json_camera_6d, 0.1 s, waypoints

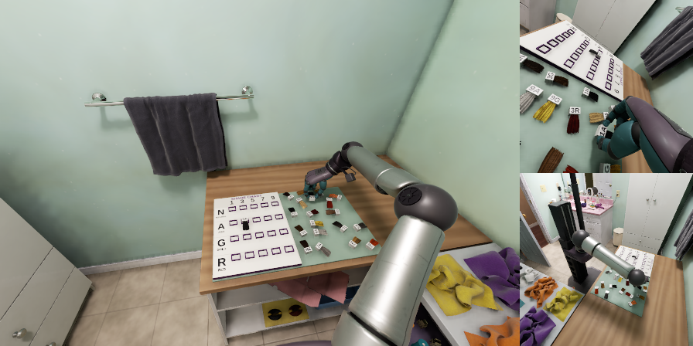R 218 95 841, 0 79 61, -100 -3 4, 8, tips 15 30 124, 16 63 125, 6 44 67, -9 40 59, -21 40 54. Base. Camera 639, 0 -79 -61
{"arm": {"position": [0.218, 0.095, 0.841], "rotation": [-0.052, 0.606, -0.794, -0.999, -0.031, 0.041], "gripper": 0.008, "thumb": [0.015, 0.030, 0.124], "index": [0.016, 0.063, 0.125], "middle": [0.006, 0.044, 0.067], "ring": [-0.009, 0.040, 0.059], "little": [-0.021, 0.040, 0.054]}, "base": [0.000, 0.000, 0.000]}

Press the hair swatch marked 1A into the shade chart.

{"arm": {"position": [0.198, 0.081, 0.821], "rotation": [-0.236, 0.590, -0.772, -0.972, -0.137, 0.192], "gripper": 0.000, "thumb": [0.016, 0.043, 0.120], "index": [0.018, 0.050, 0.120], "middle": [0.006, 0.044, 0.065], "ring": [-0.009, 0.040, 0.058], "little": [-0.021, 0.040, 0.053]}, "base": [0.000, 0.000, 0.000]}
